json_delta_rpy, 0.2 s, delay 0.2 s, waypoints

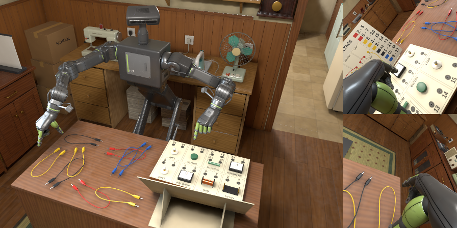R 698 -162 948, 0 -1 -100, 95 -30 0, 72, tips 15 -12 123, 15 105 124, 6 44 75, -10 40 66, -21 39 60. L 382 505 967, -1 -1 -100, -92 39 0, 72, tips 15 12 123, 15 -106 124, 6 -44 74, -10 -40 66, -22 -39 60. Base. Camera 1423 760 1827, -76 -31 -58, -39 92 1

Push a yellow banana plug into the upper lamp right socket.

{"right": {"position": {"x": -0.2, "y": -1.2, "z": -0.1}, "rotation": {"roll": -0.3, "pitch": -0.5, "yaw": 0.5}, "thumb": {"thumb_x": -0.2, "thumb_y": 0.3, "thumb_z": 0.1}, "index": {"index_x": -0.1, "index_y": 0.2, "index_z": 0.5}, "middle": {"middle_x": 0.0, "middle_y": 0.0, "middle_z": -0.1}, "ring": {"ring_x": -0.1, "ring_y": 0.3, "ring_z": 0.1}, "little": {"little_x": 0.2, "little_y": 0.0, "little_z": 0.0}}, "left": {"position": {"x": -0.2, "y": -0.8, "z": 0.5}, "rotation": {"roll": 0.1, "pitch": 0.0, "yaw": 0.0}, "grip": 0.74, "thumb": {"thumb_x": -0.1, "thumb_y": -0.3, "thumb_z": 0.1}, "index": {"index_x": 1.0, "index_y": -0.1, "index_z": 0.5}, "middle": {"middle_x": 0.1, "middle_y": 0.5, "middle_z": 0.8}, "ring": {"ring_x": -0.1, "ring_y": -0.3, "ring_z": -0.2}, "little": {"little_x": 0.3, "little_y": 0.0, "little_z": -0.1}}, "base": {"forward": 1.1, "left": 50.4, "turn_left": 4.0}}
